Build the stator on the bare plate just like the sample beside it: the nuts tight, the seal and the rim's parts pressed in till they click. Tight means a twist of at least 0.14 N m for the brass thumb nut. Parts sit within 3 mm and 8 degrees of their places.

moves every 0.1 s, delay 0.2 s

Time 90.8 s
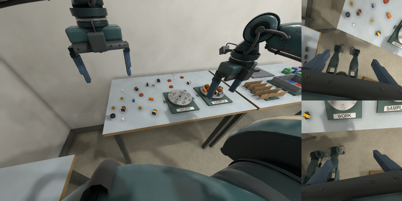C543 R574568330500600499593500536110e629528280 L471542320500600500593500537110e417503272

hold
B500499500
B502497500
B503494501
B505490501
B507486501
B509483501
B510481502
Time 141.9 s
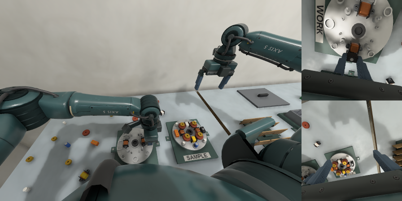C543 R573575350500600500600500508110e623531294 L502614304500600500486500599027e431544289

L500504500
L500508500
L500511500
L500513500
L500513500
hold
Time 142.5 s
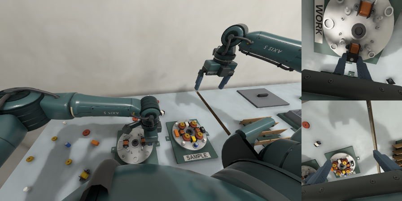C543 R573575350500600500600500508110e623531294 L502615305500600500486500599027e431545289

L499508500
L500503500
L500502500
hold
L500501501
hold
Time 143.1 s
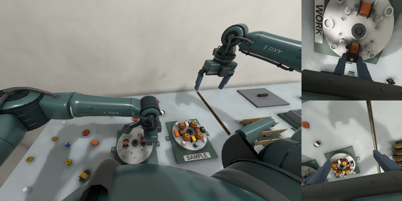C543 R573575350500600500600500508110e623531294 L502614304500600500486500599027e431545289

L500500500
hold
hold
hold
L500500500500500500510
L500500500500500500507
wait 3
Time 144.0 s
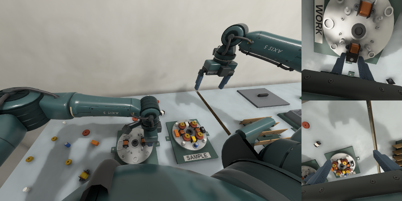C543 R573575350500600500600500508110e623531294 L502614304500600500486500599036e431545289

L500497500
L500493500
L500486500
L499480500500500500518
L489477501500496500500
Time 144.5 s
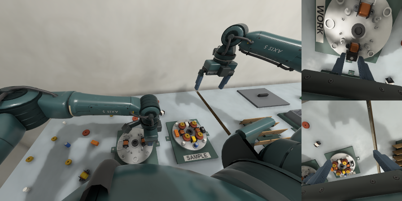C543 R573575350500600500600500508110e623531294 L502612304500600500486500599034e431544289

L475477501500491500500
L459485501500485500500
L448495501499479500500
L442502501499475501500
L441505501500473501500
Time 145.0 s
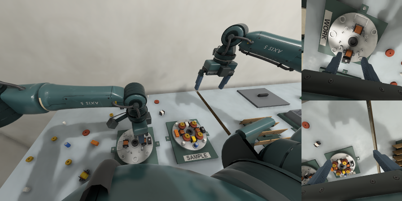C543 R573575350500600500600500508110e623531294 L490602304500600500470500595052e421538285

L441507501500471500500
L442507501500471500500
L443508502500471501500
L443510502500472501500
L448514501499475500500
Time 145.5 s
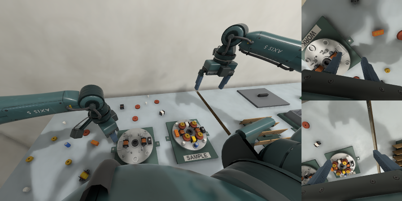C543 R573575350500600500600500508110e623531294 L458605305500600500426500567052e396539269

L455519500499478500500
L470522500500484501500e489507484
L484521500501490501500e496507493
L494513501e499505498
L498505500500499500500e501501501
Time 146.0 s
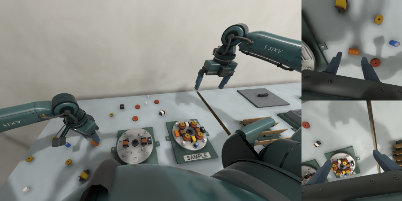C543 R573575350500600500600500508110e623531294 L436614305500600500406500534052e384542254

hold
hold
L501503501
L501508501
L500513501
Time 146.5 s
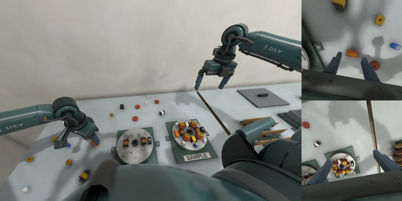C543 R573575350500600500600500508110e623531294 L435617305500600500405500531052e384544254

L500514500500500500490
L500512500
L500509500
L501505500
hold
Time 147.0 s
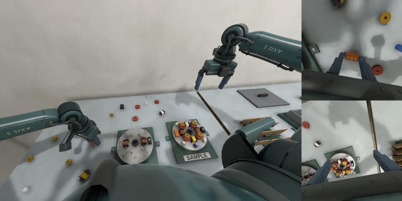C543 R573575350500600500600500508110e623531294 L435623305500600500405500531042e384546255

L500500500
L500500500500500500460
L500500500500500500460
L500500500500500500460
hold
hold
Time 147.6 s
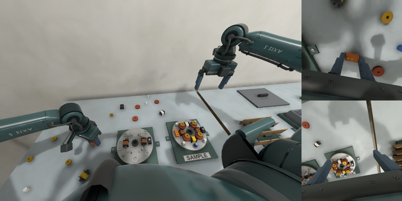C543 R573575350500600500600500508110e623531294 L435624305500600500405500531034e385547255

hold
L500496500
L500491500
L500484500
L501478500500501500500
L506472499500507500500
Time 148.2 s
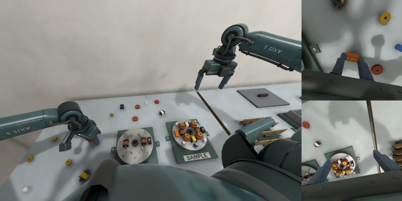C543 R573575350500600500600500508110e623531294 L435622305500600500405500531033e384546255

L514470498500515499500
L524474496500525500500
L532480494500533500500
L537485494500539500500e516490521
L538489493499541500500e519491523
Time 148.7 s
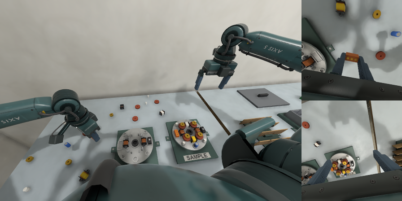C543 R573575350500600500600500508110e623531294 L443607304500600500417500557033e385540256

L538492493499539500500
L538495493500536499500
L535501494500528499500
L530509495500519499500
L518517497500509499500
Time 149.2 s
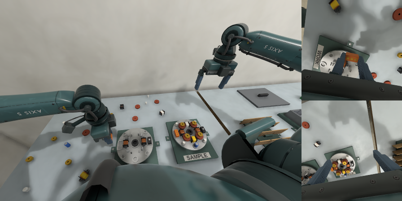C543 R573575350500600500600500508110e623531294 L463602300500600500474500597033e395537268

L506520499
L500517500500500500500
L500512500
hold
hold
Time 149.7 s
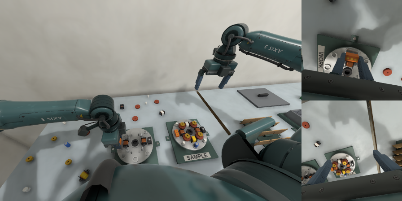C543 R573574350500600500600500508110e623531294 L469611299500600500486500599033e401541273

L499500500
hold
hold
hold
L501502500
L501505500501500500500
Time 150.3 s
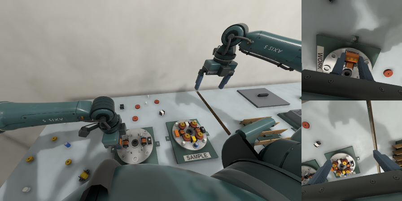C543 R573575350500600500600500508110e623531294 L469611299500600500486500599033e401542273

L501507500
L500507500
hold
L500503500
L500501500
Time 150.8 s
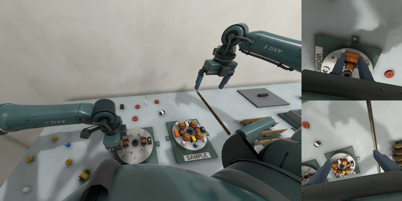C543 R573574350500600500600500508110e623531294 L469614299500600501486499599033e401544274

hold
L500501500
L500504500
L500507500
L500510500
L500513500
L500513500
hold
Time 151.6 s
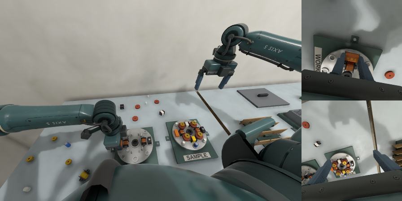C543 R573575350500600500600500508110e623531294 L469615300500600501486499599033e401544274

L500508500
L500502500
L500501500
hold
hold
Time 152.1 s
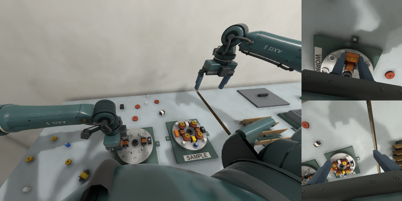C543 R573575350500600500600500508110e623531294 L469614299500600501486499599033e401544274

hold
L500501500500500500510
L500501500500500500507
hold
hold
L500499500
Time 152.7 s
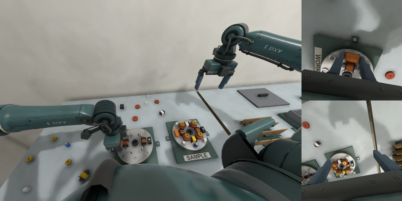C543 R573574350500600500600500508110e623531294 L469615299500600501486499599040e401544274

L501495500
L501490500
L500483500
Re500499500 L497479499500501500490e497484497
L484480493500505500500
L469485486500511500500
